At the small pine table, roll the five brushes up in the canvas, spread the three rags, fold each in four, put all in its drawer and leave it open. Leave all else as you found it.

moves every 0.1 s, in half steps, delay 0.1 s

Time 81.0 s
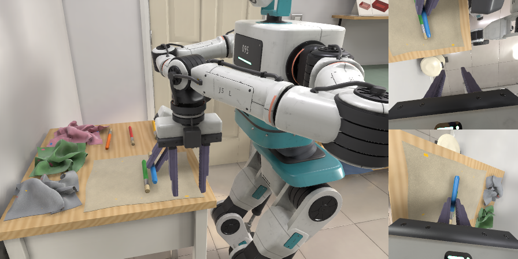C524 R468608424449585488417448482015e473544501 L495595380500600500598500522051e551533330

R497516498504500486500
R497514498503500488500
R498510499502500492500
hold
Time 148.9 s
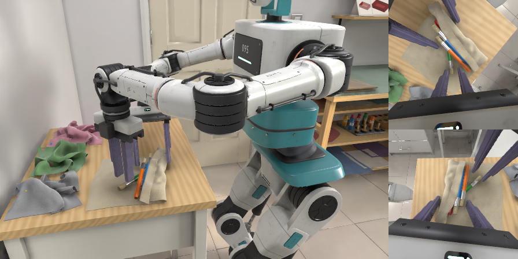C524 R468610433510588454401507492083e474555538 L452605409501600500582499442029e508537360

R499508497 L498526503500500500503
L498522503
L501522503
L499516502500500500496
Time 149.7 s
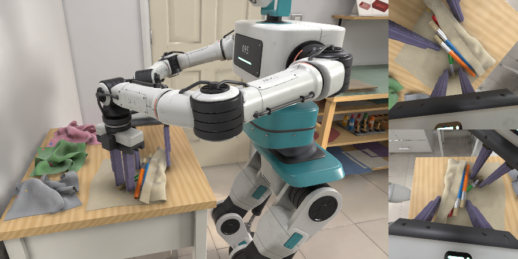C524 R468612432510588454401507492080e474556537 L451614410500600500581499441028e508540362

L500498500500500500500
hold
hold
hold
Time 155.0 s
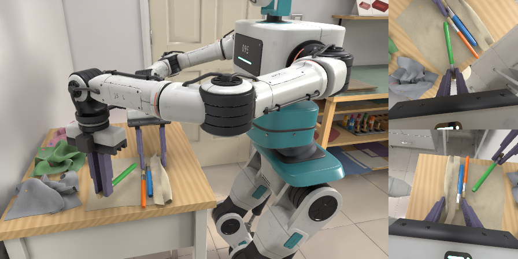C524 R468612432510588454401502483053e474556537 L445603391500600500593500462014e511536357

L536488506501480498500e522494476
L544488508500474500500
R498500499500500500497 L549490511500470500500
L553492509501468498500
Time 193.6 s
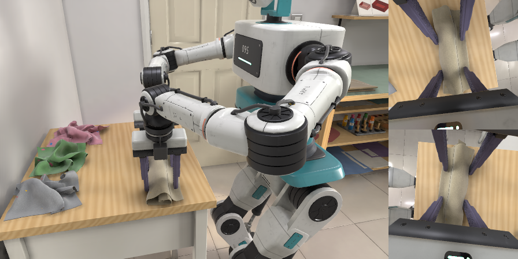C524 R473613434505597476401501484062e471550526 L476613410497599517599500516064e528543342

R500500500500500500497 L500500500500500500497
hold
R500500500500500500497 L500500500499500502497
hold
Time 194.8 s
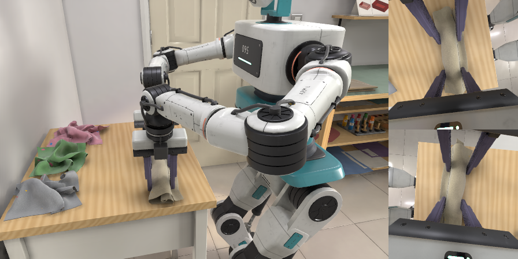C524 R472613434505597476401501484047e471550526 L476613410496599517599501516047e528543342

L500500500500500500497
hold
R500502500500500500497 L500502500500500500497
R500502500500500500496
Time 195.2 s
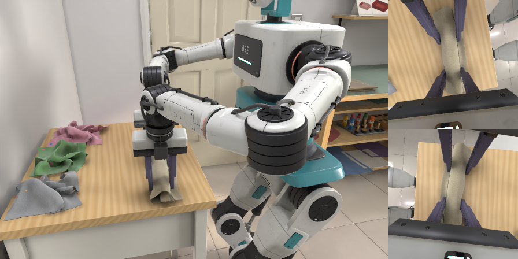C524 R472613434505597476401501484043e471550526 L476613410496599517599501516042e528543342

L500502500500500500497
R502502501500500500497
L500500500500500500497
R500502500501500498497
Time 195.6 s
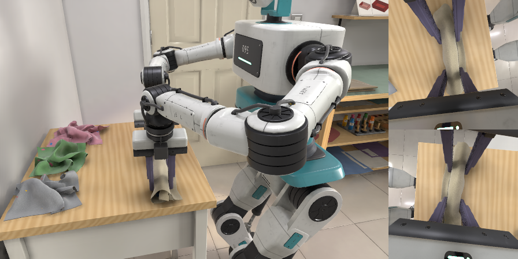C524 R473613434505597476401501484040e471550526 L476613410496599517599501516040e528543342

L498502499500500500497
R500502500500498500497
hold
hold
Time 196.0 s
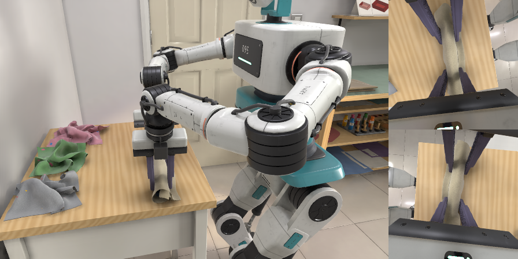C524 R473612434505597476401501484036e471550526 L476613410496598517599501516035e528543342

hold
hold
L500502500500500500504
R500502500500500500503
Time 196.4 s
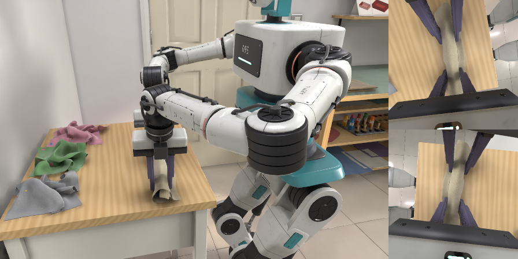C524 R473612434505597476401501484036e471550526 L476613410496598517599501516035e528543342

hold
L500500500500500500497
R500502500500500500497 L500500500
hold
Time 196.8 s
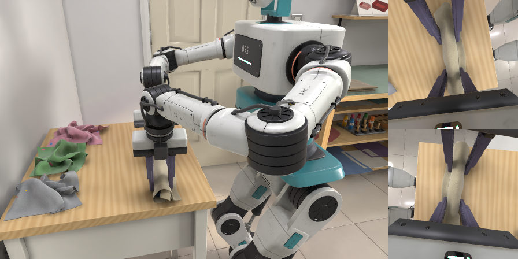C524 R473613434505597476401501484039e471550526 L476613410496598517599501516039e528543342

L498500499500500500496
R500502500500500500496 L500500500500500500508
L500502500500500500497
R500502500501500498497
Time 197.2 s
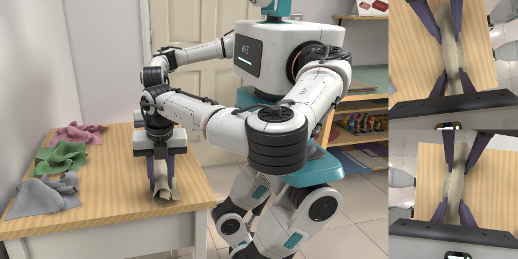C524 R472613434505597476401501484036e471550526 L476613410496598517599501516036e528543342

hold
hold
hold
hold
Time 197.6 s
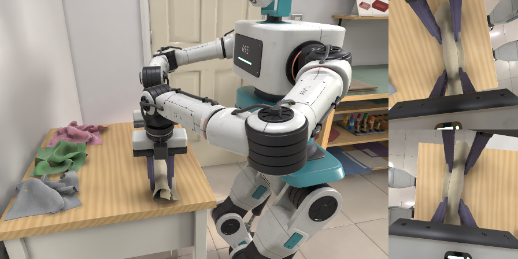C524 R472613434506597476401502484034e471550526 L476613410496598517599501515035e528543342

hold
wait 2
R500500500 L498498499
R500494500 L500494500499498497500
R500488500501500498500 L500488500500498496500
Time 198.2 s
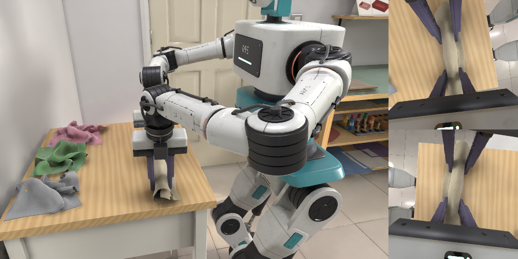C524 R472612434506597476401502484034e471550526 L476613410496598517599501516034e528543342

R500482500500500496500 L500482500502500497500
R500478500501500494497 L500478500501500494497
R500476500502500492496 L500476500501500494496
R500476500502500492508 L500476500501500494508
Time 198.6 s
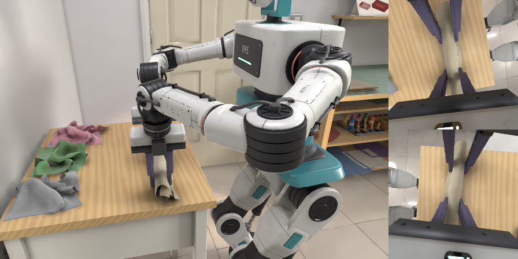C524 R472609435509597477401505484033e471548525 L476609410500598518599497516033e527542342

R498478499502500492497 L500478500501500491500
R497478501503500488500 L500478500503500488508
R496478500503500483500 L498478499503500483497
R498478499505500480508 L498478499505500477500e474486519
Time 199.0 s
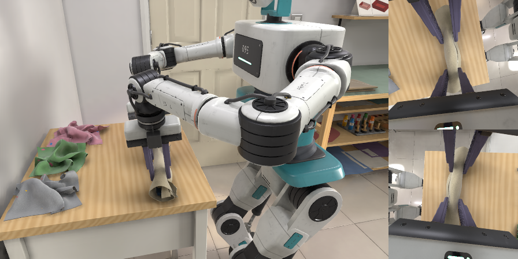C524 R472605435514597479402511484031e470546523 L476605410505598519598492516030e525540343

R498476499506500475500 L497478501507500474500
R497476498506500471500 L496476500506500471500
R494478499506500471500 L496476500506500471500
R497480498505500473500 L496480500507500474500
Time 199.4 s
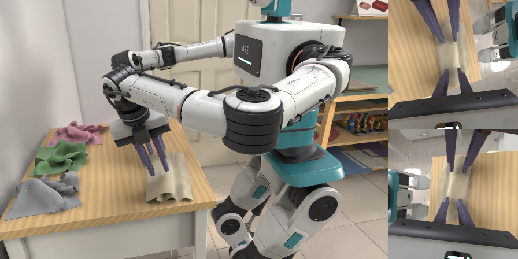C524 R472599434531593482405529485026e470545517 L476600409523595523595473516027e518538349

R498482499506500475500 L498482499506500475500
R498486499504500481500 L498488499504500481500
R498492499503500488500 L498492499502500489500
L500496500500500496500
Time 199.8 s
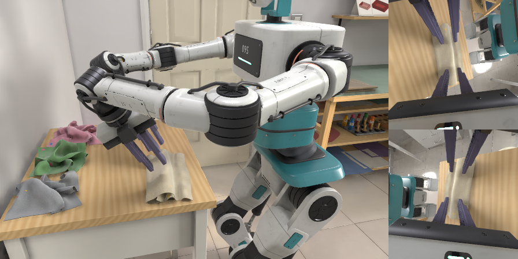C524 R471595434551585486414549487029e471544510 L475595409542586528587453513027e513539355

R500498500500500500503
hold
hold
hold
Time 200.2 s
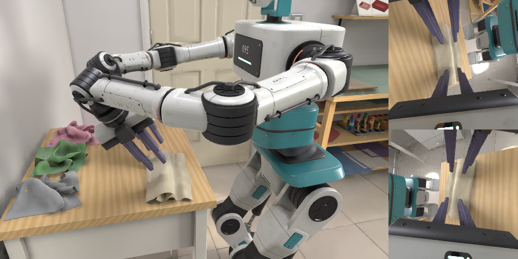C524 R471594434553584487415551487029e471544509 L475595409544585528586451513027e512539356

R500502500500500500497
hold
hold
R500500500500500500496
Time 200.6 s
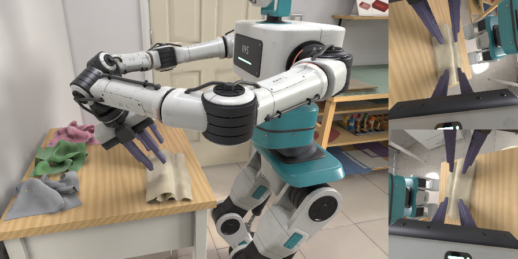C524 R471594434553584486415551487032e471544509 L475595409544585528586451513027e512539356

hold
R501500503
R500498507501500503500 L502500501499500502500
R498498515500500507511 L503500502499500506500
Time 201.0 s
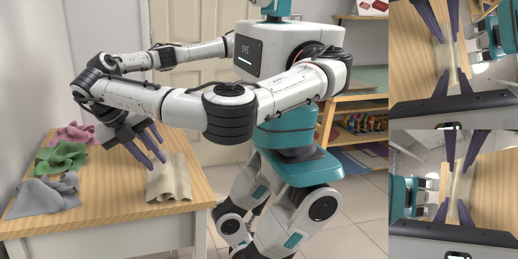C524 R471594435552584487415551487028e471544509 L475595409544585528586451513027e512539356

R495496527499498513500 L504500500498500511500
R492494540499498518522 L507500500496500514500
R492492549498498522500 L511502505495502516500
R492492556497498524533 L515504509492502516500
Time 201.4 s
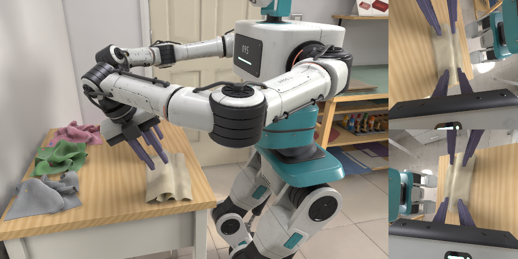C524 R470593441542590486410541486040e470543517 L476595410536590526590460514027e515538353

R492492560496498526500 L521506515491502518500
R490490562498498527511 L527510521489502519504
R490490559498498527500 L529514525486502519500
R491492558498500527509 L530516528485502521500e506488494
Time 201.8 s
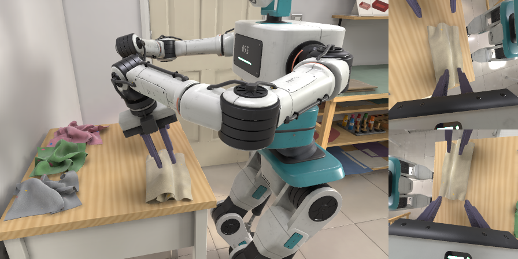C524 R468591455523596484403520484073e471541535 L481597413523596517595474515027e518537349

R492494551500500523500 L532516529485500521500e498486499
R495494544500498519503 L533518530486500519500
R496496530500500512500 L528520527488502516500
R496494519499500509500 L522518525489502514500
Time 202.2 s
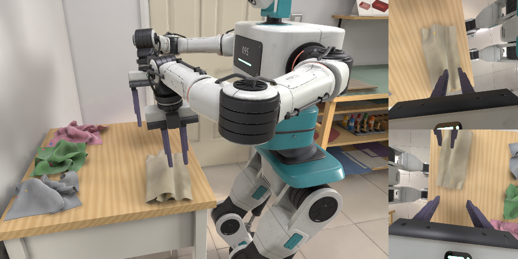C524 R466590465506598483401503483085e474539548 L488600420507600506598492517031e518535349

R499500509 L518522520491500511500
L510520515494500506503
R500500500 L504522509
L500526504500500500500
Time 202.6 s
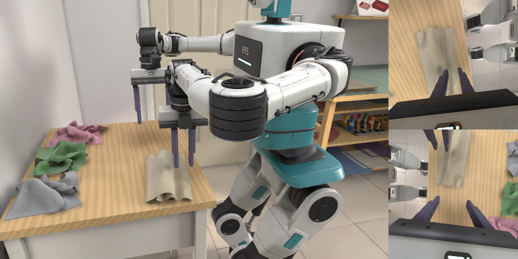C524 R466590467504598483401501483085e475539551 L491605424500600500599500517031e515535352

L496528502
L495530504500500500495
L496526502
L497520501
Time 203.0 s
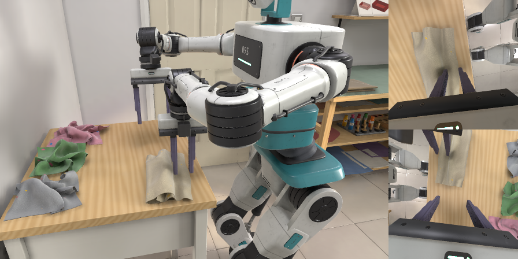C524 R466589467504598483401501483085e475539551 L491611425500600500599500517033e514539353

L497516501
L499512502
L500508500
L500508500
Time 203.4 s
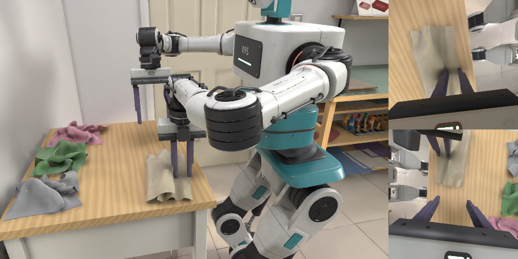C524 R466589467504598483401501483085e475539551 L490614425500600500599500517029e514541354

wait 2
L500508500500500500496
hold
L500508500500500500496
hold
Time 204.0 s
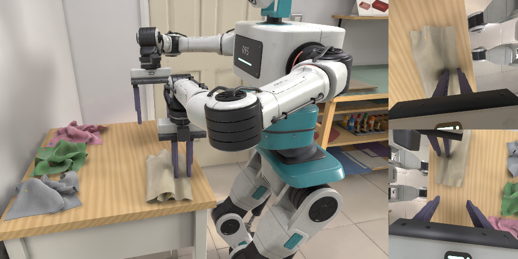C524 R466589467504598483401501483085e475539551 L490614425500600500599500517025e514541354

L500508500500500500496
hold
hold
hold
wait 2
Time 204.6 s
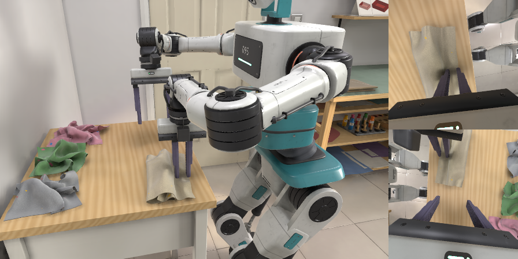C524 R466589467504598483401501483085e475539551 L490614425500600500599500517022e514541354

L500508500500500500496
hold
hold
hold
L501508498500500500495
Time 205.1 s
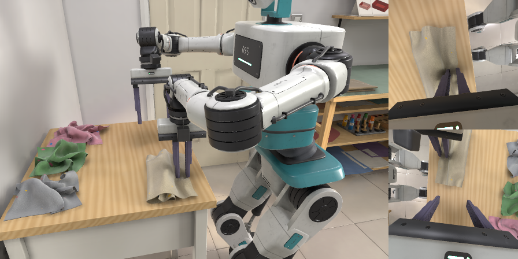C524 R466589467504598483401501483085e475539551 L490614425500600500599500517019e514541354

hold
hold
hold
L501508498500500500496
